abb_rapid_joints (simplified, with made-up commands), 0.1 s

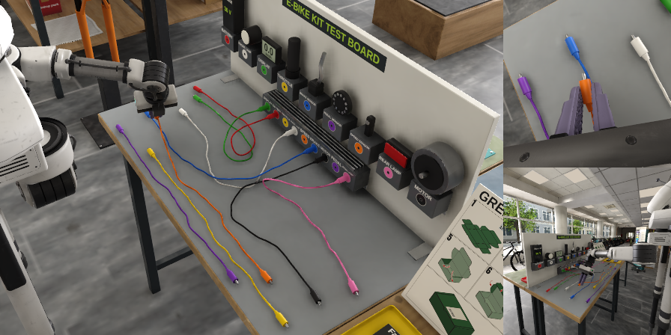R joints -92 103 94 124 -69 -89 -109, 615 312 65, 13 49 -86, 97 -24 0, 13. Torso joints 602. Base. Camera 141 -952 1036, 40 63 -67, 84 -54 0
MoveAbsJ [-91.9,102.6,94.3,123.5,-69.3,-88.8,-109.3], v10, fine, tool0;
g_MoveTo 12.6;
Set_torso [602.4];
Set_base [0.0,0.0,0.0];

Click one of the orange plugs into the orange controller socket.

MoveAbsJ [-86.8,103.7,91.8,118.9,-71.3,-86.9,-101.2], v300, fine, tool0;
g_MoveTo 0.0;
